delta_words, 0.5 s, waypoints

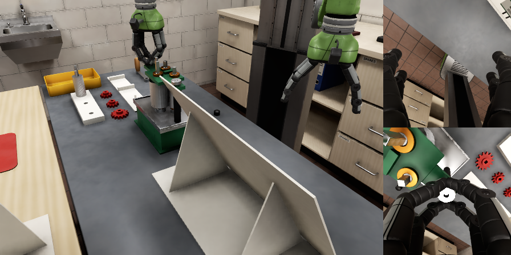R -129 282 868, 0 100 0, -96 0 27, 0, tips 19 -5 145, 18 4 145, -18 1 145, -18 -5 145. L 288 285 588, 0 100 0, -93 0 38, 126, tips 18 74 147, 18 -74 147, -18 -74 147, -18 74 147. Base. Camera 1345, 0 52 85, 100 1 0

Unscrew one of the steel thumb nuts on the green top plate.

R right 0 tipaway 0 open 34t499480502i500522501m500525502r500479501 B500500500
